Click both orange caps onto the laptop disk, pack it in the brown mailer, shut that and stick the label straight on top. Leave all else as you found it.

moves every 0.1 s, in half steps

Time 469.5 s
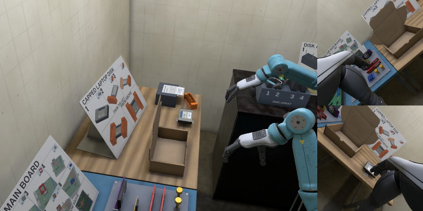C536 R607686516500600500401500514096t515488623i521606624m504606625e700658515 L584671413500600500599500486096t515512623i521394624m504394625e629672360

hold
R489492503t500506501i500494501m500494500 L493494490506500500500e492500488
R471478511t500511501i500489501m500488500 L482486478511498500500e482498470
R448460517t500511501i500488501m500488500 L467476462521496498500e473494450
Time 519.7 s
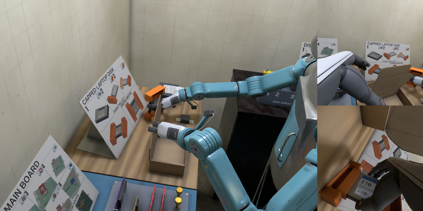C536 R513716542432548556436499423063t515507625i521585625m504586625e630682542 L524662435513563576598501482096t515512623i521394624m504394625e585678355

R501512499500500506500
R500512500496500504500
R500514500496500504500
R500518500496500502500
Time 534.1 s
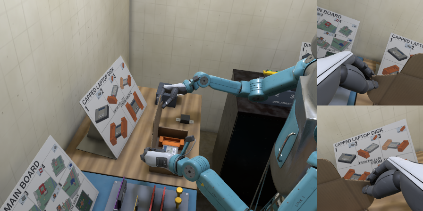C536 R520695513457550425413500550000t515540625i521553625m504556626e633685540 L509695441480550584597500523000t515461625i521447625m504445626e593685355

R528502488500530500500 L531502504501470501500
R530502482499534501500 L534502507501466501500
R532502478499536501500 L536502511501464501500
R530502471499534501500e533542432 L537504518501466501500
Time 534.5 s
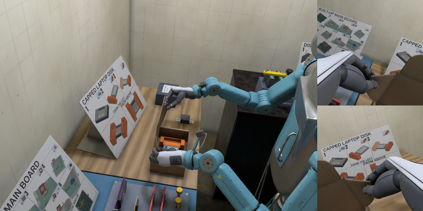C536 R526695511439550438429499570000t514541624i521554625m504556626e641694530 L515695441459550577589501546000t515460624i522446625m504444626e605696366

R527504465499530501500e528532441 L538504524501470501500
R524504459500526503500e522524444 L534504531501472501500e536526567
R518506457499526501500e518520440 L530506533500472500500e523516557
R514506456499526501500e512516440 L527508536501474501500e513510553
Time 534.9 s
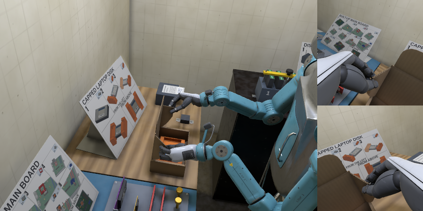C536 R530696504427548452445499583000t516540625i522555626m504554625e646700518 L522696446443548567577502564000t516460624i522445626m504447625e613702379

R512508454500524503500e509512440 L524510539501476501500e508506551
R515514460500518506500i499493498m500499500e515510460 L525514532502482504500e505504530
R520522470500510508500e526508486 L526520522502490507500e506502500
R525528476502502510500e533508509 L529528513502496510500t498492498m500502499e505500477
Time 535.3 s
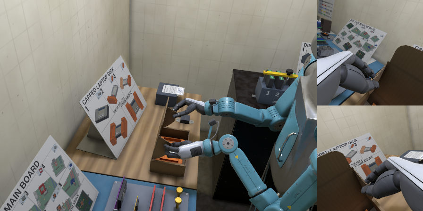C536 R534698499418544463457495590002t517539625i521558627m504555626e650702510 L526698450433544559568505573002t517462625i522443626m504447626e615703384

R523534481502498510500e535506519 L529534507500500511500e510500471
R521540486500496511500e535504521 L526538505500504511500e520502475
R519544488500496511500e530502520 L523542505502504510500e526504481
R517544488502496510500e526502516 L519544504502504510500
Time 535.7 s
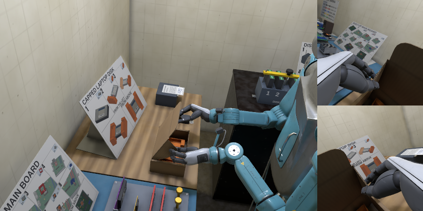C536 R539704498414536464458490590003t516538625i521558627m504555626e658703514 L532704449428536560567510574003t516463625i522443626m504447625e619703379

R514546488502496510500e520500513 L516544504502502510500e528504493
R510546490502496510500e520502502 L513544504500502508500e530504500
R510546490502496510500e519504488 L512544505499504510500
R507540490502496507500 L509540505500504508500
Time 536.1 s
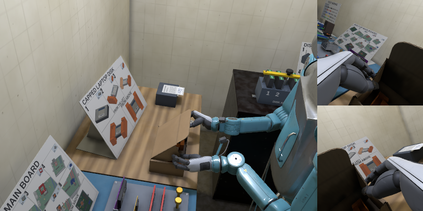C536 R542711498411529464459484590004t515538625i522559627m504555626e663704514 L535711449426529560566515574003t515463625i522442627m504447625e624704378

R504532490502496504500 L506532505500504506500
R500522492 L503520506500502503500
Lt501490497i498509497m501501500
hold
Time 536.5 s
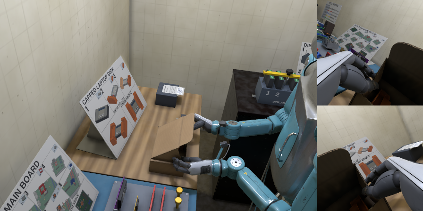C536 R542713498411527464459483590004t514538625i522559627m504554626e665705511 L535714449425526560565517574003t515463625i521442627m504446626e625704378

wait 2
Rm500499500
Rt501505499i499495499
Rt500499500i500501500m500501500
hold
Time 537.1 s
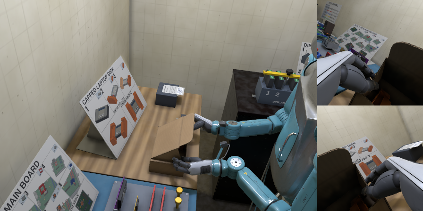C536 R542714497411527464459483590005t515537626i521560627m504555626e665705511 L535714449425527560565517574003t515463625i521442626m504446626e625704378

Rt500498500i500501500m500502500
R497506497t500498500i500501500m500503500
R497506497500498500500t500497500i500503500m500504500
Rt500493499i500507498m500510499
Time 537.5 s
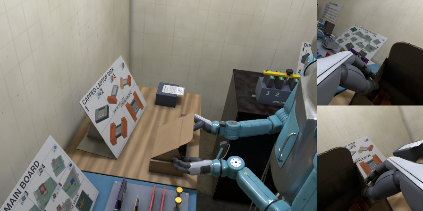C536 R542714497411527463458483589010t514534626i522563627m504557625e664705511 L535714449425527560565517574003t515462625i521442626m505446626e625704378

Rt500489499i499513498m500513499 L499506504
Rt501485499i499516496m501520499
Rt501483500i499519497m501524499
Rt500482500i500515499m500520500
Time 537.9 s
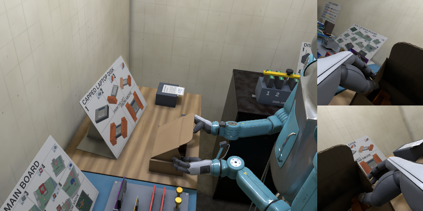C536 R542714497411527463458483589044t515520625i521580624m505578624e664705511 L535714449425527561565517574003t515462625i521442626m505446626e625704378

Rt500482500i500513501m500516501
Rt500483500i500510502m500512502
Ri500507501m500507501
hold
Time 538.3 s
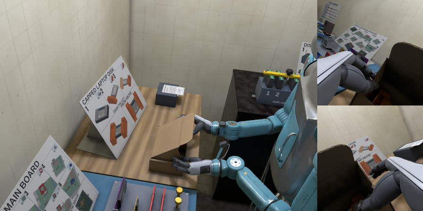C536 R542714497411527463458483589081t515499625i521595625m504596626e664705511 L535714449425527561565517574003t515462625i521442626m505446626e625704378

hold
R516498501
R537492501
R555484521
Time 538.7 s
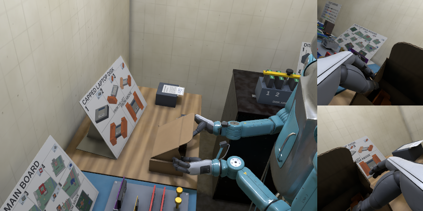C536 R546714497411527463458483589084t515497625i521596625m504596625e668705512 L535714449425527561565517574003t515462625i521442626m505446626e625704378

R558474549
R540466557504496496500
R513462545512488487500
R490464526518482481500e467464612
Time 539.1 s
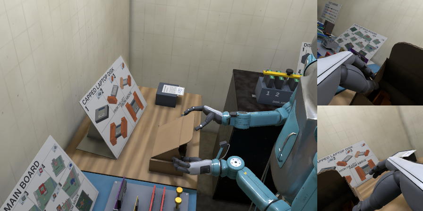C536 R554707506414533461454482587084t515497625i521596625m504596625e675701526 L535714449425527561566517574003t515462625i521442626m505446626e625704378

R479468511519478479500
R475472504519478477500
R475472501519478477500
R475470501519478477500
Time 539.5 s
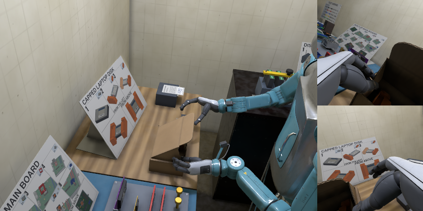C536 R550701507427551454438479575084t515497625i521596625m504596625e664692545 L535714449425527561565517574003t515462625i521443626m505446626e625704378

R475472501519478477500
R475472501519478477500
R476472499519478477500
R474472498519478477500
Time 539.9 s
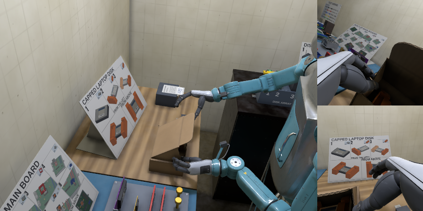C536 R545696507445569453423481561084t515497625i521596625m504596625e650680556 L535714449425527561565517574003t515462625i521443626m505446626e625704378

R473472500522478477500
R473472500522478477500
R474472498519478477500
R473472497519478477500
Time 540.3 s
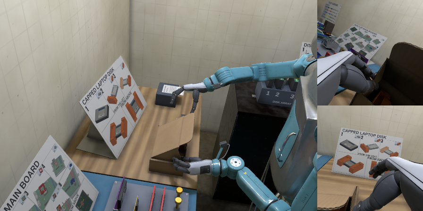C536 R541691507466584457412487546084t515497625i521596625m504596625e637669559 L535714449425527561565517574003t515462625i521443626m505446626e625704378

R473472497519478477500
R473472497519480477500
R474472498520480478500 Lt502490497m499500500
R473472497520478478500e441446481
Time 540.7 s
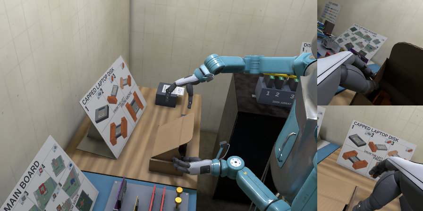C536 R536685507487593466405497530084t515497625i521596625m504596625e625659557 L535714449425527561565517574003t515462625i521443626m504446626e625704378

R473474497519478477500
R476480475515482481500
R482490440511488488500
R487500411508492494500
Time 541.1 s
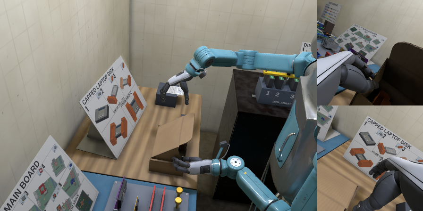C536 R532681501504597476402508517084t515497625i521596625m504596625e613651549 L535714450425526561565517574002t516462625i521442626m504446626e625704378

R489506400
R493510396
R496512395
R499516401e469498439
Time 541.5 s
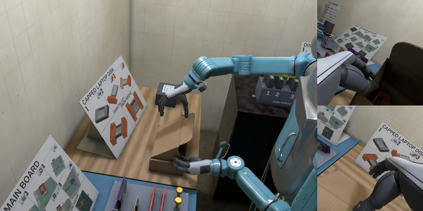C536 R530683482505598478402509516084t515497625i521596625m504596625e604652535 L535714450425526561565517574002t516462625i521442626m504446626e625704378

R504518411e477502443
R509520435e489510459
R517524464e499516483
R519528485499500499500 Lt500491497m500501500
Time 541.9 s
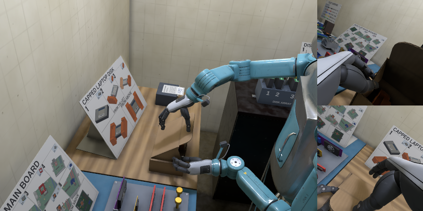C536 R532687465505598478402508516084t515497625i521596625m504596625e601653527 L535714450425526561566517574002t516462625i521442626m504446626e625704378

R518534495498500496500
R513540498498500493500t501500499
R508544500498500493500
R501546501498500493500
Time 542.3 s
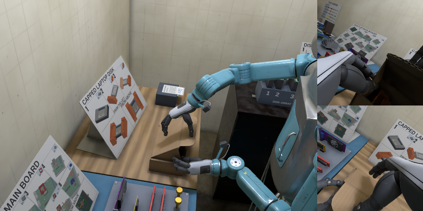C536 R535694465509597477402513516085t515496624i521596625m504596625e602657527 L535714450425526561566517574003t514462625i520443626m504446626e625704378

R494546500
R489540500501500501500
R485532502502500507500t501503501
R479526505t501504501 Lt503490497
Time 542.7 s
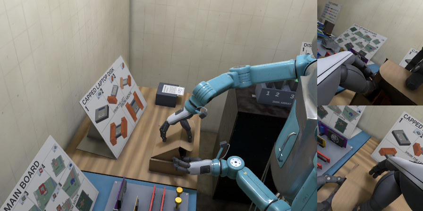C536 R533701465510597477402514516087t515494623i521596625m504596625e603660525 L535714450425526561565517574003t514462625i520443626m504446626e625704378

R475524507
R472522507500502497500t501508502
R472520507498502490500t501509502
R473516505498500487500t501511502
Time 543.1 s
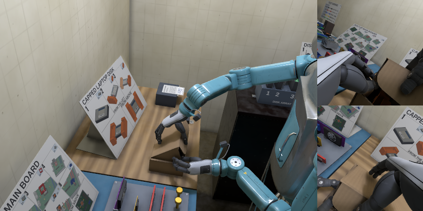C536 R529705465513596477403517516090t515491623i521596625m504596625e602659522 L535714450425526561565517574002t515462625i520443626m504446626e625704378

R476512505498500487500t501512502
R482510505498502485500t501514502e486480474
R489512503498502485500t502515502e486478476
R493512502498500487500t503515502e491486483
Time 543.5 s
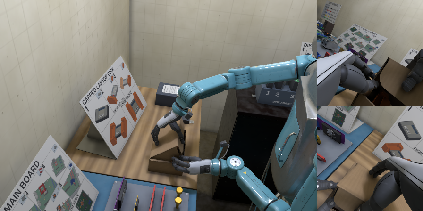C536 R527706466523594475405527515089t513493623i521596625m505598625e599655516 L535714450425526561565517574002t517461625i521442627m504445627e624704379

R494514503t504516502m499498501e497496489
Re498500493 Lt498493498
Rt504516502
Rt505516502m498496501
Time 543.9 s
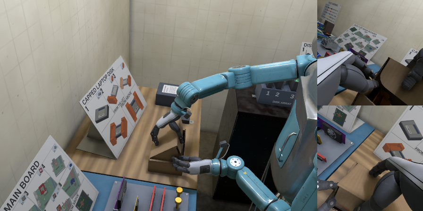C536 R526706466523594475405528515087t513495623i521596625m505599624e598655516 L535714450425526561565517574002t517460625i521441627m504445627e624704378

Rm498495502 Li500509497
R497512503500502494500t505516503 Lt499497499i500504499m500501500
R497510503500502497500t506517503m498494502 Lt500501500i499500500m500499500
R497506503 L511506500i500499500
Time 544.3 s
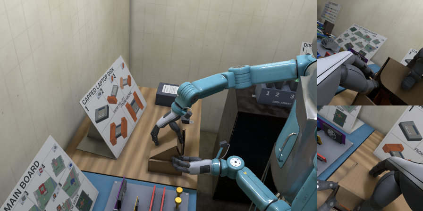C536 R526706466522594475405527514086t514496624i521596625m505600625e599655517 L535714450425526561566517574004t517461625i521439627m504443627e625704378

R497504503500502497500m498493501 L525502499t500502500i500499500m500498500
R499504501t506516502m498492501 L538498494t500503500i500499499m500498499
Rt502507501i500497500m500498500 L545492487t500504500i500498499m500497499
R501512501500502506500t500507501i500494501 L540482460t499509500i500494498m500492499
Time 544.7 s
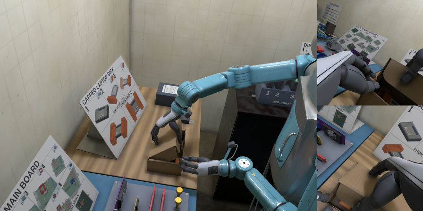C536 R526705466522594475405526514083t516499625i521594625m504600626e599655517 L544712447426527561566517573010t517464625i521437626m504440626e630704375

R510518501502502518500t499510501i500492501m500496500 L527472424t499513500i500490499m500489499
R514522499502500524500t500510501 L513474427t499516499i500487499m500486499e513478427
R511522500502500524500t500508500i500497500 L503488465t499517499i500485500m500484499
R510522501502500521500t500507500i500498500m500497500 L498498493t499515500i500488500m500487500
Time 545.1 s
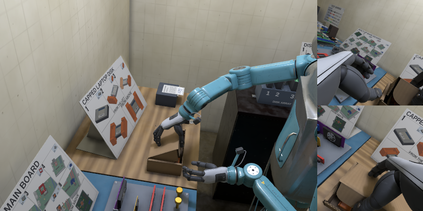C536 R528708465505597477401509515079t516500625i521590626m504599625e602660523 L546708436426527561566517573044t515482624i521421625m504423625e634701363

R510522501502500521500t500505500i500499500m500498500 Li500494500
R510524501502500524500t500503501i500501500m500499500
R510526501504500525500t500501500i500502500
R507520501501500520500t500501500i500502500m500500501
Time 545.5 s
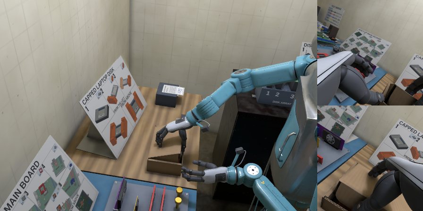C536 R530712465490597479401493515082t516498625i521591626m504599625e607666528 L546708436426527561566517573056t515489625i521418625m504418626e634701363

Rt499501500i500502500
Ri500502500
Rm500499500
Rt500506501i500499500
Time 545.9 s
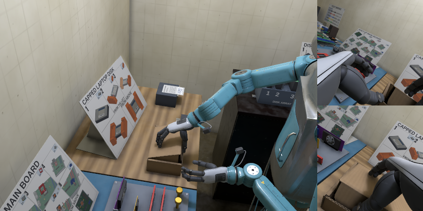C536 R530712465486597479402489515086t515495624i521594626m504600626e608667528 L546708436426527561566517573056t515489625i521418625m504418626e634701363

Rt500509502i500496501m500497500
Rt500511502i500496500
L497502500
Rt500512501i500495500m500496500
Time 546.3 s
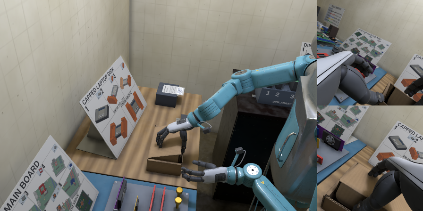C536 R530712465486597479402489515082t515499625i521591626m504600625e608667528 L546708436426527561566517573056t515489625i521418625m504418626e634701363

Rt500512501m500495500
Rt500510500
Rt500507500i500498500m500496500
Rt500503500i500501500m500498500
